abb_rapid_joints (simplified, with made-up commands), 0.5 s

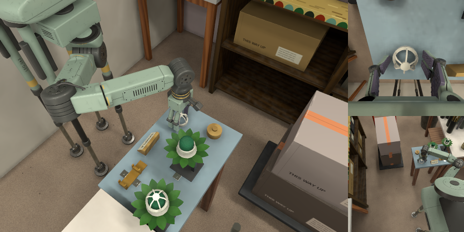R joints 60 107 -82 115 -71 90 58, 656 1 858, 0 0 -100, -4 -100 0, 77. Torso joints 565. Base. Camera 960 -496 1669, -33 49 -81, 84 54 -1
MoveAbsJ [59.9,107.5,-82.2,114.9,-71.0,89.6,58.3], v10, fine, tool0;
g_MoveTo 77.0;
Set_torso [564.9];
Set_base [0.0,0.0,0.0];

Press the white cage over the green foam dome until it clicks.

MoveAbsJ [59.9,107.5,-82.1,114.8,-70.9,89.7,58.2], v10, fine, tool0;
g_MoveTo 55.0;
